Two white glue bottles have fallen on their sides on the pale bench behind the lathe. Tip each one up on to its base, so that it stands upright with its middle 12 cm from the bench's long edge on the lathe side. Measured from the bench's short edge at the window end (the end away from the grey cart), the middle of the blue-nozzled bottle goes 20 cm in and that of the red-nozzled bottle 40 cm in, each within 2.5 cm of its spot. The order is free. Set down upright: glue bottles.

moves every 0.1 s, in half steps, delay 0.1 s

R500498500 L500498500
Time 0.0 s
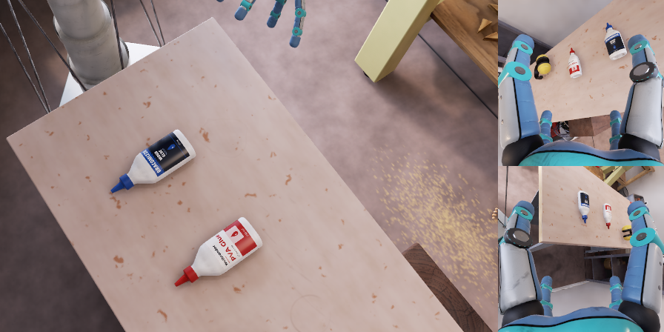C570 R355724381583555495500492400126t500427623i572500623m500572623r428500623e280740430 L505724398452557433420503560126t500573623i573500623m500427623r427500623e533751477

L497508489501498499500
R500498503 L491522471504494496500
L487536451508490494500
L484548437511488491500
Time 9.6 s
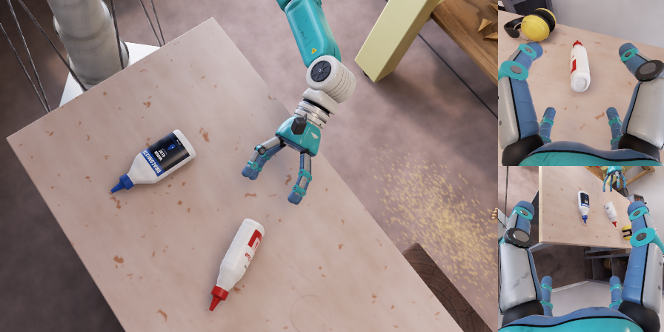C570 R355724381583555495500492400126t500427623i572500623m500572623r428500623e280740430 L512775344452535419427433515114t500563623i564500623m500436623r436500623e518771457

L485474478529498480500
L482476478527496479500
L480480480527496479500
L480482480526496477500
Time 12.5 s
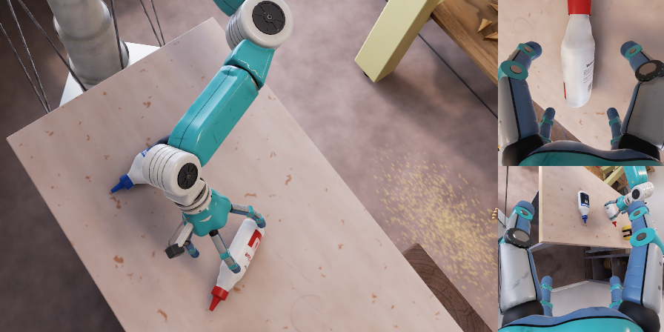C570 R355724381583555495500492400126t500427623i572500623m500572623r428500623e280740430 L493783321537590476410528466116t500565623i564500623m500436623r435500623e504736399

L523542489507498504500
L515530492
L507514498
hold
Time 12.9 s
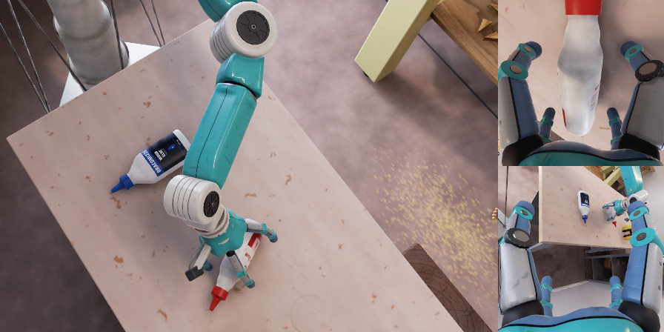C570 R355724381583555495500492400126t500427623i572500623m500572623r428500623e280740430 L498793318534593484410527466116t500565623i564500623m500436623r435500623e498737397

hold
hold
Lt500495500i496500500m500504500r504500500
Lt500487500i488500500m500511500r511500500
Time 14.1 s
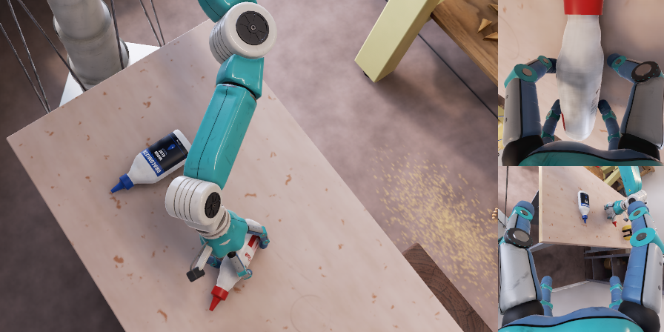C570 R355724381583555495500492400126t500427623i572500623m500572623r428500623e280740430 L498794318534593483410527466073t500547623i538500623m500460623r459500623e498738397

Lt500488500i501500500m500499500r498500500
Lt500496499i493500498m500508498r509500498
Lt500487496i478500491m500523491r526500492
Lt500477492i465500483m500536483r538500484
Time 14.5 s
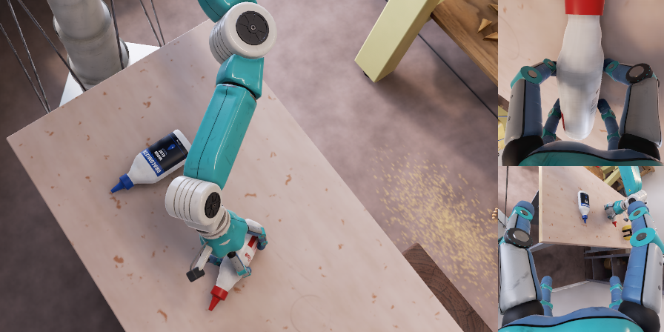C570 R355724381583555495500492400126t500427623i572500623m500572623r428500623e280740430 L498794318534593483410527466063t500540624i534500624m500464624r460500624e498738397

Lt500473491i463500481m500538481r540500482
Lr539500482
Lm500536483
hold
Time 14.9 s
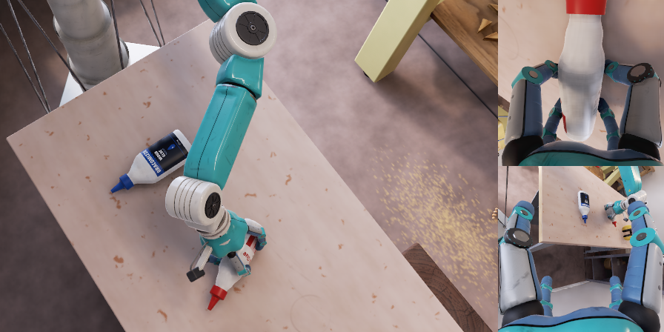C570 R355724381583555495500492400126t500427623i572500623m500572623r428500623e280740430 L498794318534593483410527466058t500539623i531500622m500467622r463500623e498738397

hold
hold
hold
hold
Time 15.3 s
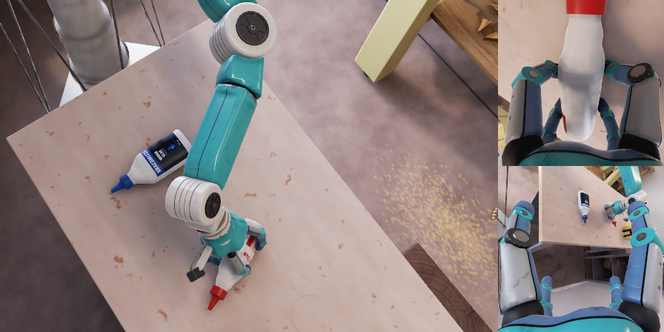C570 R355724381583555495500492400126t500427623i572500623m500572623r428500623e280740430 L498794318534593483410527466058t500539623i531500622m500467622r463500623e498738397

hold
L504484504496502507500
L509476505491504513500
L516470509485508519500
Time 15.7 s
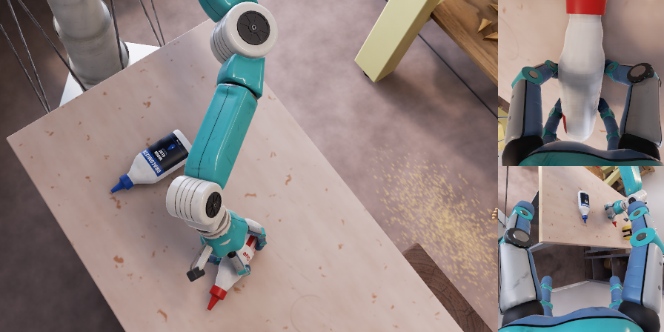C570 R354724381583555495500492400126t500427623i572500623m500572623r428500623e280740430 L498793318532593482409524466058t500539623i531500622m500467622r463500623e500738398

L518464510483510525500
L521460513480510528500
L519462515479510529500
L519466517477510528500
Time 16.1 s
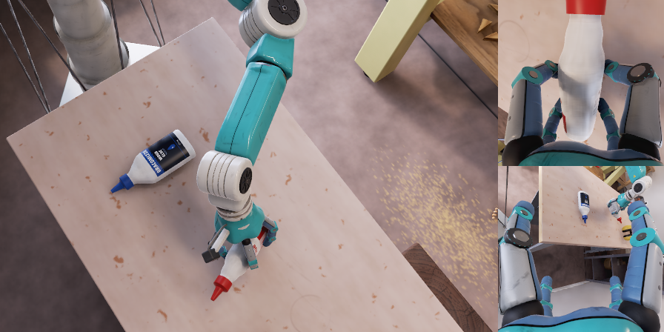C570 R355724381583555495500492400126t500427623i572500623m500572623r428500623e280740430 L502787319514594469405504471058t500539623i531500622m500467622r463500623e513737406

L519468517479510527500e547508556
L520470520477510525500m499535483
L518472522476508527500m499535483
L518474524476508527500m499535483
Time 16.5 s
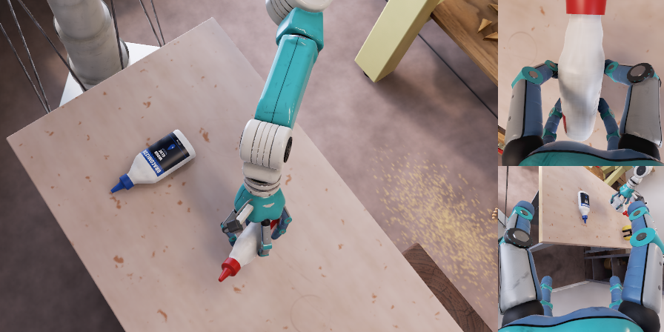C570 R355724381583555495500492400126t500427623i572500623m500572623r428500623e280740430 L505780322492588453404480480058t500539623i531500622m500467622r463500623e524738419

L518478527474508525500m499535483
L516484530473508524500m498535483
L514488532472508523500m498535483r538499482
L513492533472506523500i465499482m498535483
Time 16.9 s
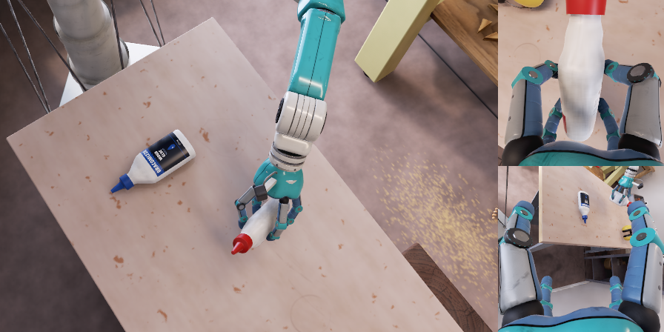C570 R355724381583555495500492400126t500427623i572500623m500572623r428500623e280740430 L509776328472573438409459492058t500539623i531500622m500467622r463500623e532741433

L512494535473504524500i465499482m498535483r539499482e499546564
L512498535472504523500i465499482m498535483r539499482
L512504535472504523500i465499482m498535483r539499482
L510510536472502523500i465499482m498535483r538499482
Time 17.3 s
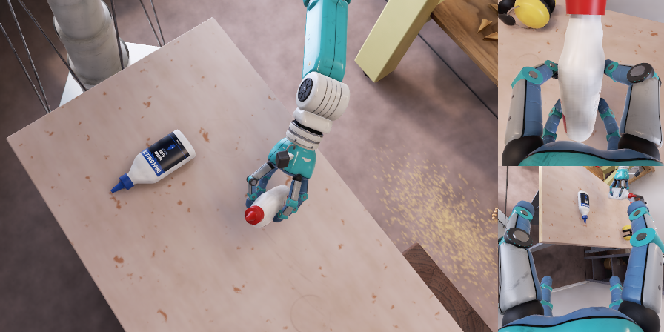C570 R355724381583555495500492400126t500427623i572500623m500572623r428500623e280740430 L511775334458552426418443506058t500539623i531500622m500467622r463500623e532750447

L509514538472500523500i465499482m498535483r538499482
L506518538472500523500i465499482m498535483r538499482
L505520537472500523500i465499482m498535483r539499482
L503522532474498520500i465499482m498535483r539499482
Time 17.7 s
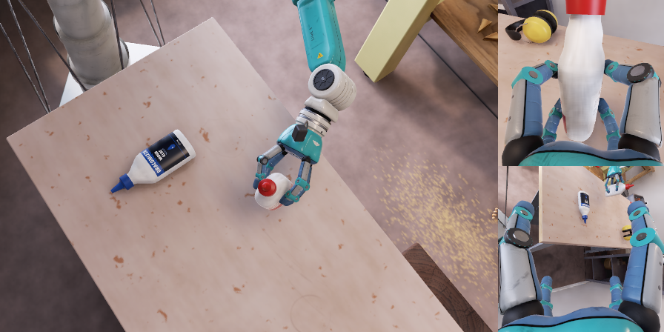C570 R355724381583555495500492400126t500427623i572500623m500572623r428500623e280740430 L513778342450526417429432521058t500539623i531500622m500467622r463500623e524765457

L502522531477498517500i465499482m498535483r538499482
L501518525482498514500i465499482m498535483r538499482
L500512518486498509500i465499482m498535483r539499482
L499504510i465499483m498535483r539499482
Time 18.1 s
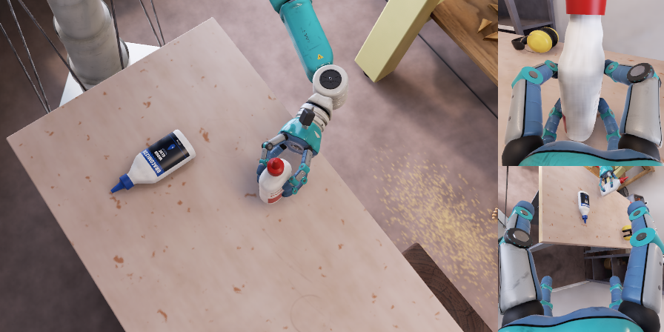C570 R355724381583555495500492400126t500427623i572500623m500572623r428500623e280740430 L514782349450505414439428532058t500539623i531500622m500467622r463500623e512776462

L500500503499500501500i465499483m498535483r539499482
Li465499482m497535483r539499482
L499496501i465499482m497535483r538499482
Li465499483m497535483r538499482
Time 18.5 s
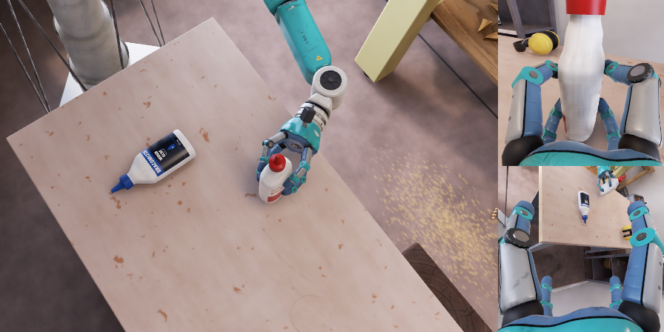C570 R355724381583555495500492400126t500427623i572500623m500572623r428500623e280740430 L514784350450501413440427534058t500539623i531500622m500467622r463500623e510777462

Li465499483m497535484r539499482
L501502501i465499483m497535484r539499482
L501506501i465499483m497535484r539499482
L500506500t500475491i465499483m497535484r539499482
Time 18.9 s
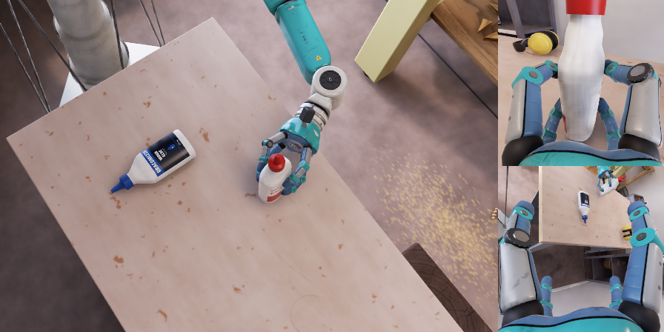C570 R355724381583555495500492400126t500427623i572500623m500572623r428500623e280740430 L514784350450501413440428534058t500539623i531500622m500467622r463500623e510777462

L499506501i465499483m497535484r539499482
L499508501i465499483m497535483r539499482
L499508501i465499483m497536483r539499482
L499506501i465499482m497536483r539499481
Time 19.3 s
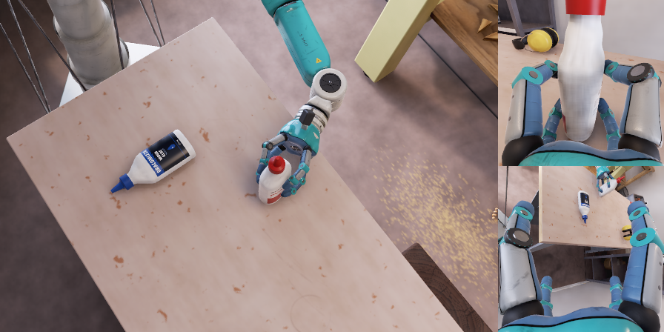C570 R355724381583555495500492400126t500427623i572500623m500572623r428500623e280740430 L514787350450501413440428534058t500539622i531500622m500467622r463500623e509778461

L499506501i465499483m497535483r539499482
L500508500i465499483m497535483r539499482
L500496503i465499483m497535483r538499482
Li465499483m497535483r538499482
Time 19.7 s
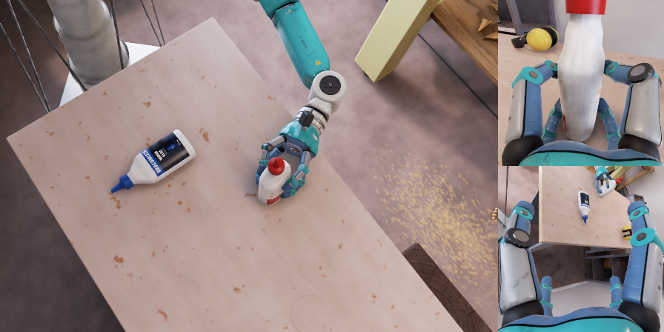C570 R355724381583555495500492400126t500427623i572500623m500572623r428500623e280740430 L514788350450500413440428534058t500539622i531500622m500467622r463500623e508778460

L500496500i465499483m497536483r538499482
L500496500i465499483m497536483r538499482
Li465499483m497536483r538499482
Li466499483m497536483r538499482
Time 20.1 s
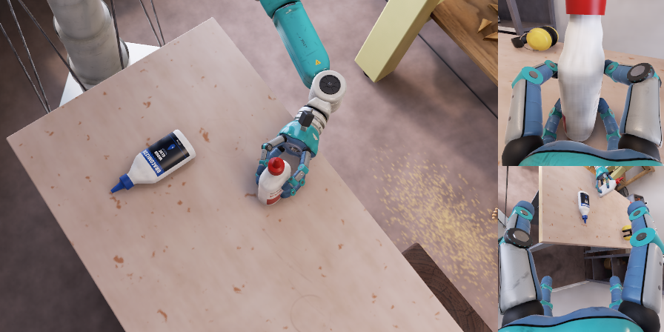C570 R355724381583555495500492400126t500427623i572500623m500572623r428500623e280740430 L514788350450501413440428534058t500539622i531500622m500467622r463500623e509778461

L501498501t500481494i473499489m498528489r530499489
Lt500493499i490500498m499510498r511500498
L502496504t500501500i501500500m500499500r499500500
L502496504t500502500i502500500m500498500r498500500
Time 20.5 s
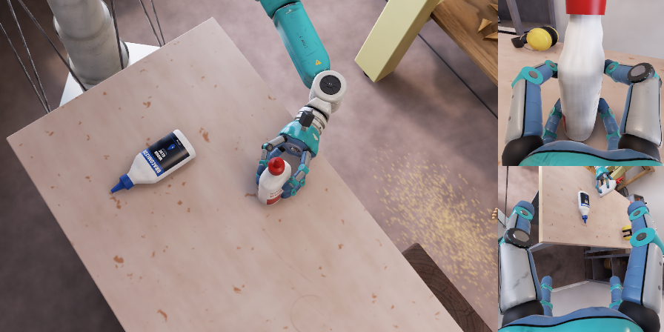C570 R355724381583555495500492400126t500427623i572500623m500572623r428500623e280740430 L514788350450501413440428534059t500539622i531500623m500466623r463500623e509778461

L503494505t500503500i502500500m500498500r498500500
L503492505t500503500i503500500m500497500r497500500
L505492510t500512500i518500500m500485500r489500500
L510490519t500522500i530500499m500475499r480500500
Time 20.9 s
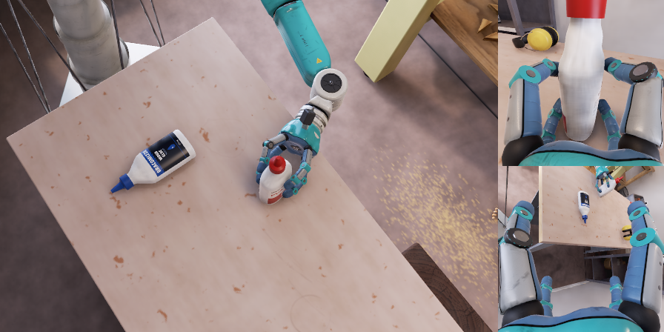C570 R355724381583555495500492400126t500427623i572500623m500572623r428500623e280740430 L515787351450501413440428534067t500543623i534500623m500463623r459500623e509778461

L514488532501502499500t500525500i530500500m500472500r476500500
L517476550504502493500t500519500i525500499m500476499r477500499
L516460563506502487500t500510500i513500500
L505444561510504480500m500494500
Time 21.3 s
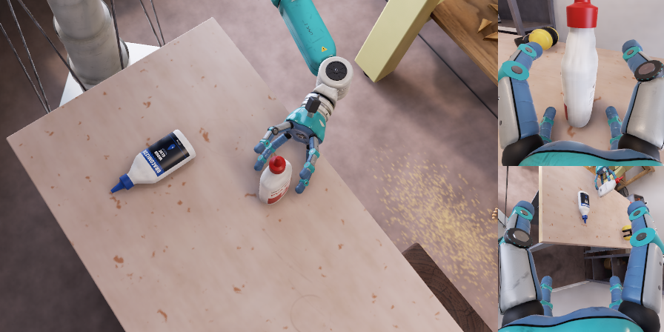C570 R355724381583555495500492400126t500427623i572500623m500572623r428500623e280740430 L517784357449504414438429533122t500569623i567500623m500434623r434500624e512776468

L487434550513506474500i501500500r498500500
L472434534515506471500
L464438522515506471500
L458446514517508472500
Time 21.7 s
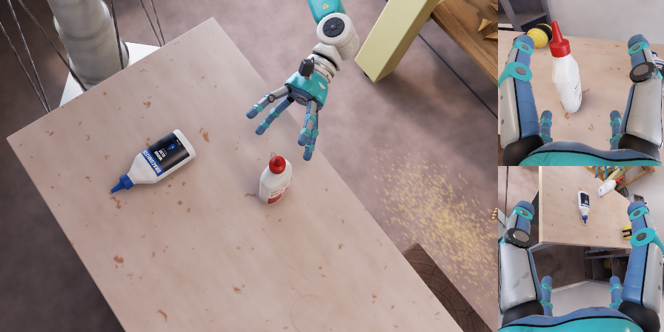C570 R355724381583555495500492400126t500427623i572500623m500572623r428500623e280740430 L515772368449522417426439529126t500573623i573500623m500427623r427500623e523764482

L452454508518510474500
L446466503521510476500
L440478498524512479500
L436492491527512482500
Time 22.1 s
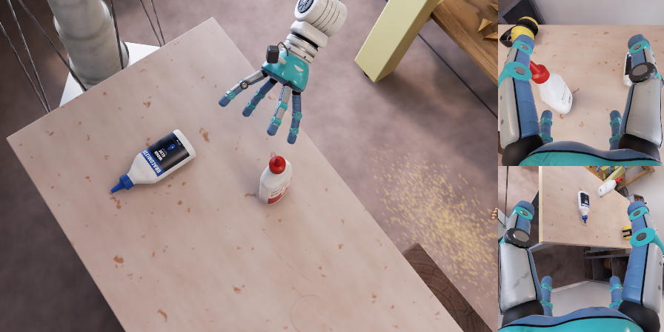C570 R355724381583555495500492400126t500427623i572500623m500572623r428500623e280740430 L505763370451544425417451526126t500573623i573500623m500427623r427500623e536744482

L431502484529512486500
L427512483529512486500
L426520487529510483500
L429520495524504476500
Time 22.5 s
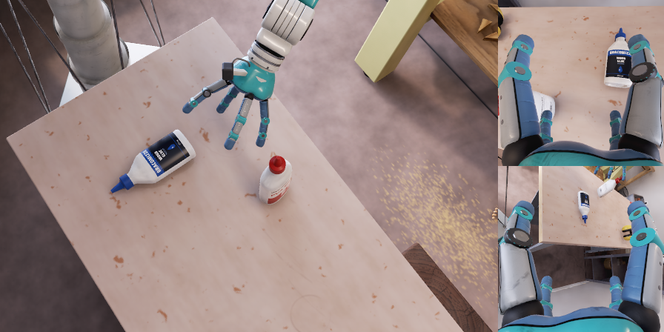C570 R355724381583555495500492400126t500427623i572500623m500572623r428500623e280740430 L489764367452565442413457524126t500573623i573500623m500428623r427500623e543728466

L434520502518502471500
L438518509514500469500
L444516512510498468500
L447514514507496468500
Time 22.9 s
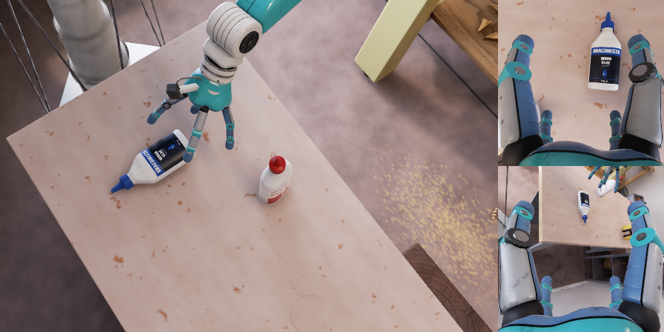C570 R355724381583555495500492400126t500427623i572500623m500572623r428500623e280740430 L475769367467582453406473520126t500573623i573500623m500428623r427500623e541722446

L450512517505496467500
L451512518504496466500
L454512518502496464500
L459510519501496466500
